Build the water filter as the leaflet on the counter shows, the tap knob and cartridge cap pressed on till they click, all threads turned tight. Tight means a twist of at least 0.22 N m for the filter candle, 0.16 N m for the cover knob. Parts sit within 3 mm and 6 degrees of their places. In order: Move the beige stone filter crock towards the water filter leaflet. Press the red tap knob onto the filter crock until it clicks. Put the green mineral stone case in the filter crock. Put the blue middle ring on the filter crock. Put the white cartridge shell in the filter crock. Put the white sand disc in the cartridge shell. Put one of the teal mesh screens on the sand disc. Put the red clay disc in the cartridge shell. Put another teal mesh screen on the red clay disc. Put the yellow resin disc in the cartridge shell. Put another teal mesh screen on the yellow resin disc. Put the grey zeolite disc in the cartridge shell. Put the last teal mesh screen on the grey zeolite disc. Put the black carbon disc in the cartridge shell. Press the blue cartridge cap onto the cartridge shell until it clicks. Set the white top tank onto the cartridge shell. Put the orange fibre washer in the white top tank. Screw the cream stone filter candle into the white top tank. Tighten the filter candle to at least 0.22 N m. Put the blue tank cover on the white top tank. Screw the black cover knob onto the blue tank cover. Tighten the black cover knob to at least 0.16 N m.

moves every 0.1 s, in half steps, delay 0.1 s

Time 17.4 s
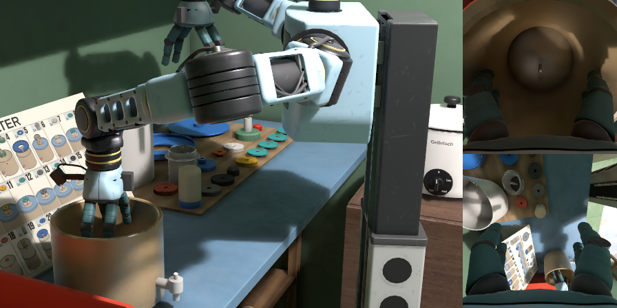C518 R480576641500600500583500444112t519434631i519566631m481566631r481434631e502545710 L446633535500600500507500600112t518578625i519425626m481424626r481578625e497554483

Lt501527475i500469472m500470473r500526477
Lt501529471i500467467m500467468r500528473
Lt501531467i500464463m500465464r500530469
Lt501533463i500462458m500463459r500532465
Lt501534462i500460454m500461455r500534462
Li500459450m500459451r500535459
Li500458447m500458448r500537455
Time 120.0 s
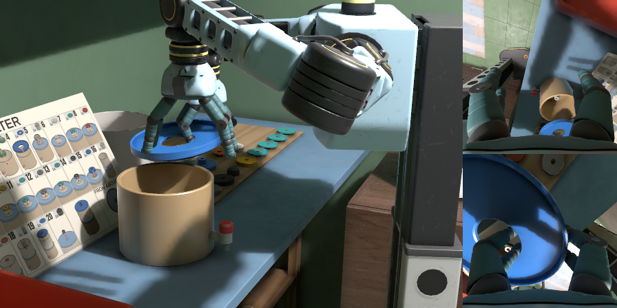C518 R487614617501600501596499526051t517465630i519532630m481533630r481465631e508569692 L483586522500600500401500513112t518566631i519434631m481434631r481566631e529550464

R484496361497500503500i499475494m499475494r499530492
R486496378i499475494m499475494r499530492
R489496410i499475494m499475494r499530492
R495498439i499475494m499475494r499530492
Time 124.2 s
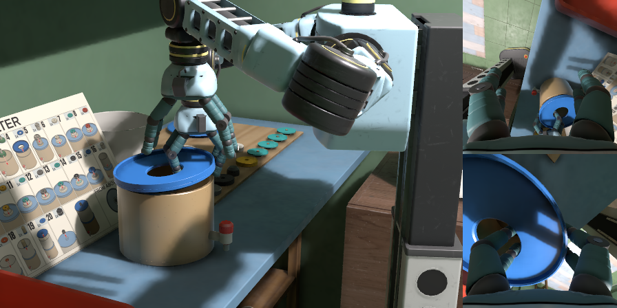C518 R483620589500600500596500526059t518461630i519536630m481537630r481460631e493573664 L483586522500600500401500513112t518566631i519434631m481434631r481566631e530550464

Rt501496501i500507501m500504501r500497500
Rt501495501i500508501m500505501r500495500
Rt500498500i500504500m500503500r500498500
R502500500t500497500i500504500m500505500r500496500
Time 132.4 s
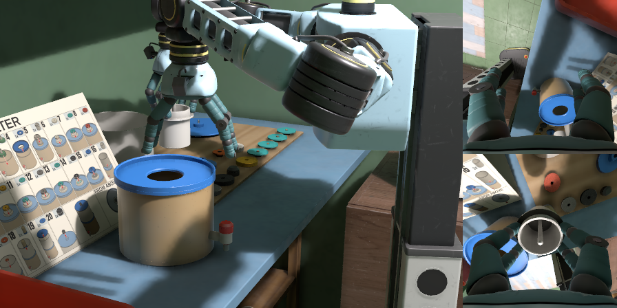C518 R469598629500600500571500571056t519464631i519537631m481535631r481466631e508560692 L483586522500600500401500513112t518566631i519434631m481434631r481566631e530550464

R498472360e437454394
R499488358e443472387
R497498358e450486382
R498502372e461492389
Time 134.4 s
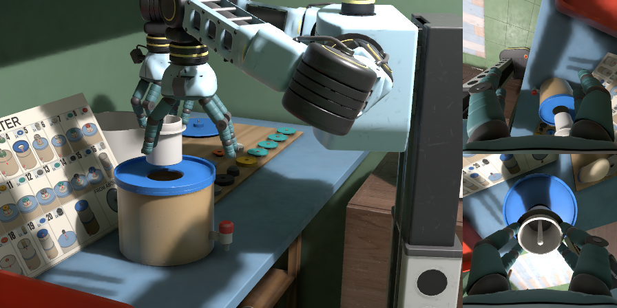C518 R468593584500600500571500571056t519464631i519537631m481535631r481466631e492550656 L483586522500600500401500513112t518566631i519434631m481434631r481566631e530550464

R503498505
hold
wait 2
R502516500
R502534498
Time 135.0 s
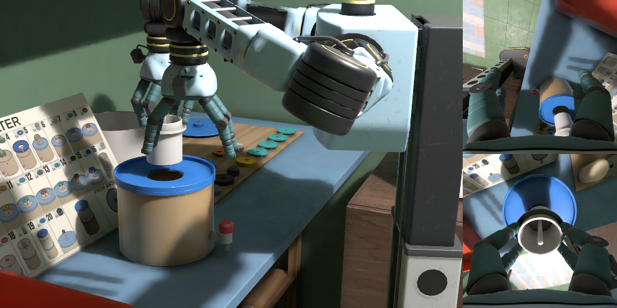C518 R468593585500600500571500571056t519464631i519537631m481535631r481466631e492550657 L483586522500600500401500513112t518566631i519434631m481434631r481566631e530550464

R504544499
R504542499
R504534501500500500500
R504528501
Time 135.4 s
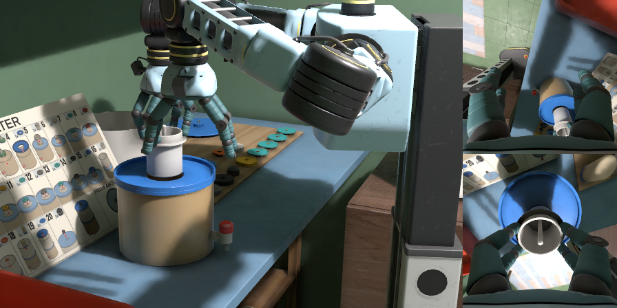C518 R468600584500600500571500571056t519464631i519537631m481535631r481466631e491553657 L483586522500600500401500513112t518566631i519434631m481434631r481566631e530550464

R503518503
hold
R502502502
hold
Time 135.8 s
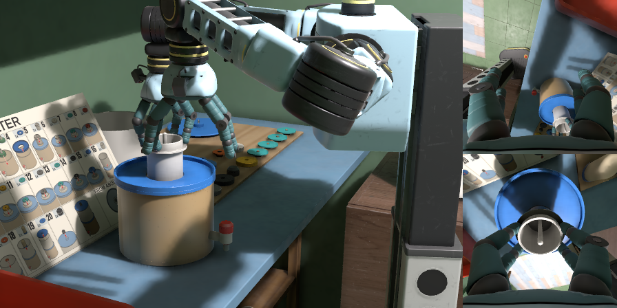C518 R468603584500600500571500571056t519464631i519537631m481535631r481466631e491555657 L483586522500600500401500513112t518566631i519434631m481434631r481566631e530550464

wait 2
R503516503
R503536503
R503558503
R503568503
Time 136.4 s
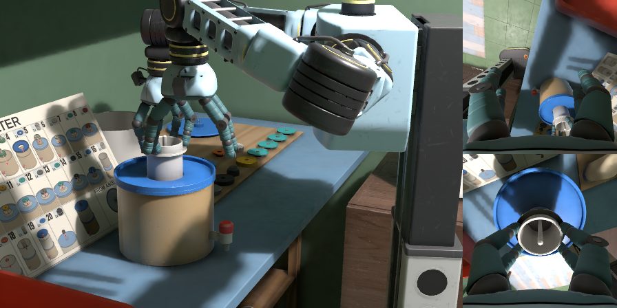C518 R468605584500600500571500571056t519464631i519537631m481535631r481466631e491556657 L483586522500600500401500513112t518566631i519434631m481434631r481566631e530550464

R502562502
R503550503t499508499i501487498m501487498r501512498
R503530503t500503500i500495500m500496500r500504500
Rt500499500i500501500m500501500r500499500
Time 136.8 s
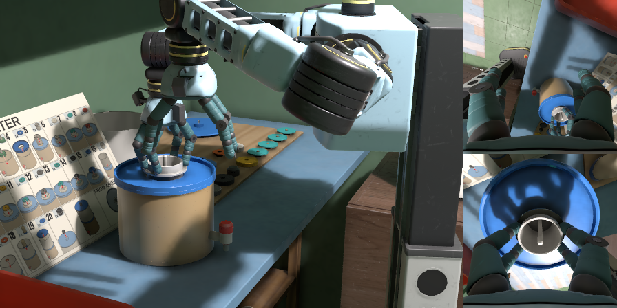C518 R468615584500600500571500571057t519464631i519537631m481535631r481466631e491561657 L483586522500600500401500513112t518566631i519434631m481434631r481566631e530550464

Rt500497500i500503500m500503500r500497500
Rt500495500i500505500m500505500r500495500
Rt500495500i500506500m500506500r500492500
Ri500504500r500492500
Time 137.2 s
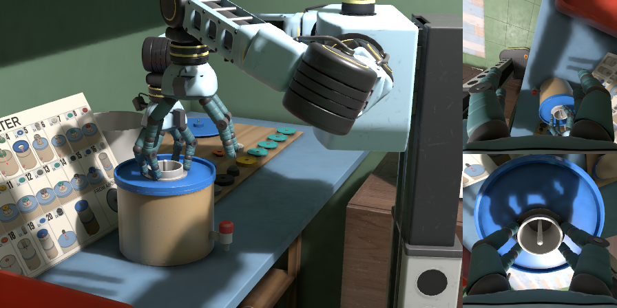C518 R468617584500600500571500571063t519461631i519540631m481538631r481464631e491561657 L483586522500600500401500513112t518566631i519434631m481434631r481566631e530550464

Ri500502500r500496500
Rt499500500m500501500
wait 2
R502474502i500499500
R504448509t500505500i500495500m500495500r500506500
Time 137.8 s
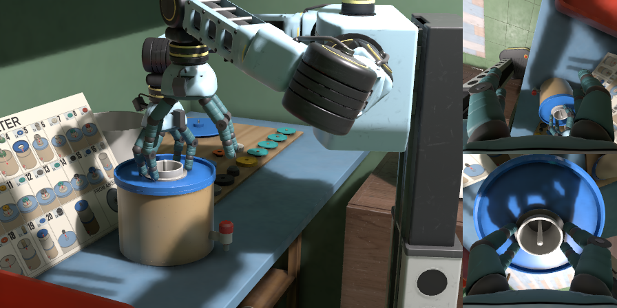C518 R468617584500600500571500571069t518458631i519543631m481542631r481457631e491561657 L483586522500600500401500513112t518566631i519434631m481434631r481566631e530550464

R510434537500504500500
R519440572500508500500i500495500r500505500
R525462608500514498500t500503500i500496500m500496500r500505500
R531488630500516498500t500508499i500489499m500489499r500511499
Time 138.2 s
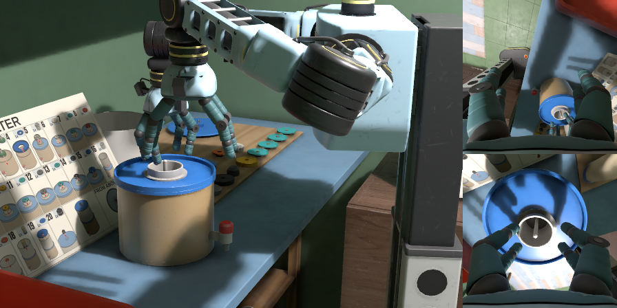C518 R469609588499600500572500570061t518462631i519539631m481538631r481462631e492558662 L483586521500600501401500513112t518566631i519434631m481434631r481566631e530550464

R533508638500518498500t501500500i500499500m500499500r500500501
R534522641500518498500t500499500r500498500
R534528641500518498500
R536530641502518498500m500503500
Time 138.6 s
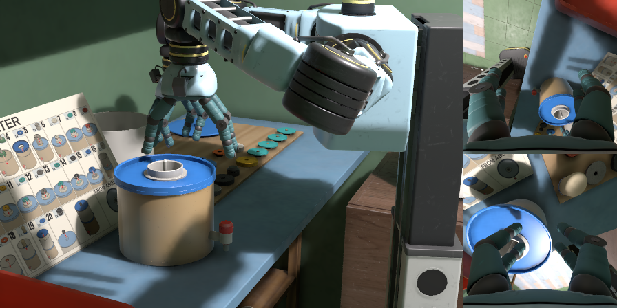C518 R473608609499600499578501563054t519465631i519535631m481534631r481466631e500558681 L483586522500600501401500513112t518566631i519434631m481434631r481566631e530550464

R536532641502518498500t500499500
R537532639502518498500
R535534639500518498500
R535534639500518498500
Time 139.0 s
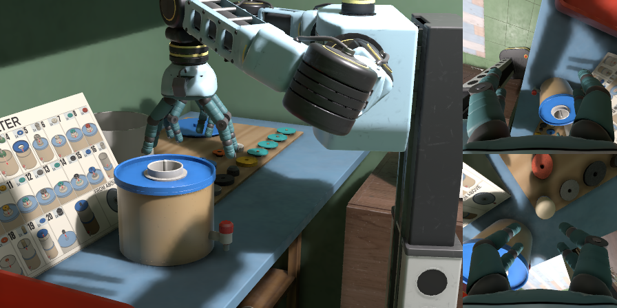C518 R478613631499600500584501555057t518463631i519537631m481537631r481463631e515561699 L483586522500600501401500513112t518566631i519434631m481434631r481566631e530550464

R534534641500518498500
R535532639502518498500
R537532639502518498500
R535532639502518498500
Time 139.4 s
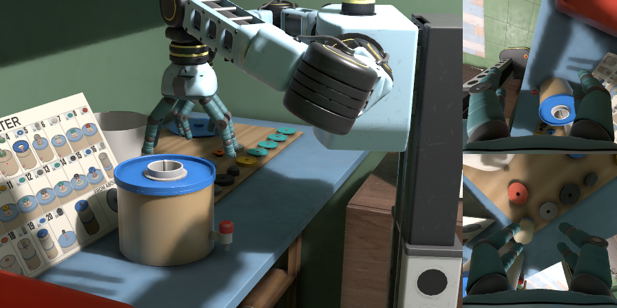C518 R483619653500600499589501546058t518463631i519537631m481537631r481463631e535563710 L483586522500600501401500513112t518566631i519434631m481434631r481566631e530550464

R535534639502518498500
R535532639502518500500
R535532637502518500500
R535532637502518500500
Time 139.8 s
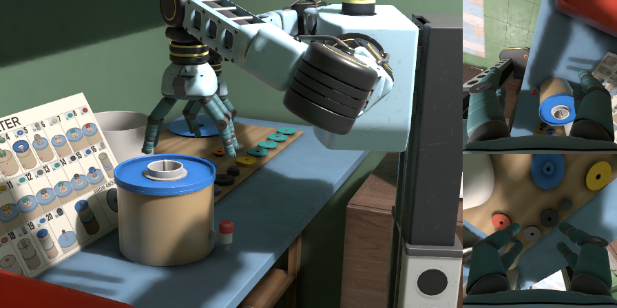C518 R488624676500600499593500537058t518463631i519537631m481537631r481463631e553562715 L483586522500600501401500513112t518566631i519434631m481434631r481566631e530550464

R535532637502518500500
R535532637502518500500
R533532636502518500500e548498494 Le500500498
R533532636502518500500
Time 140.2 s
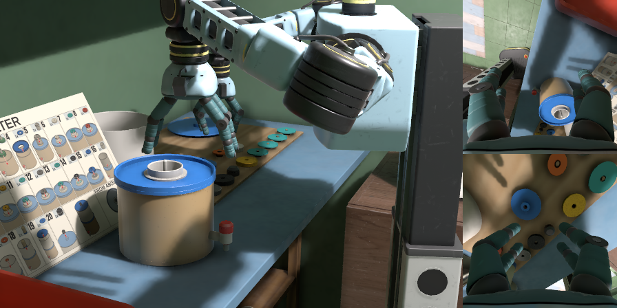C518 R493629698500600499596500528058t518463631i519537631m481537631r481463631e566560715 L483586522500600500401500513112t518566631i519434631m481434631r481566631e530550464

R533532636502518500500
R533532636502518500500
R533530630502516500500
R530528621502516500500
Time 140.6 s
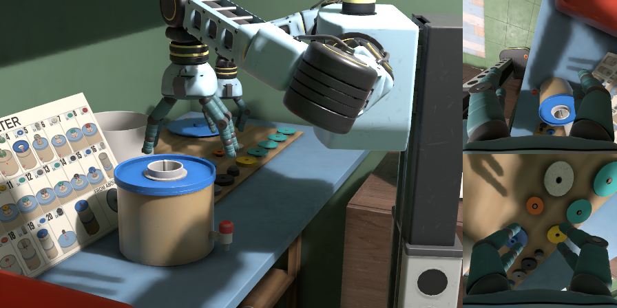C518 R498635720500600499598500518058t518463631i519537631m481537631r481463631e571560714 L483586522500600500401500513112t518566631i519434631m481434631r481566631e529550464

R525522598502512500500
R517516569502510500500
R509508541
R505504522
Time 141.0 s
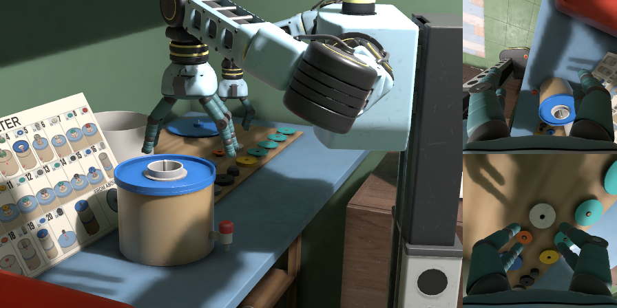C518 R502639737500600499599500510058t518463631i519537631m481537631r481463631e571560714 L483586522500600500401500513112t518566631i519434631m481434631r481566631e529550464

hold
hold
hold
hold
hold
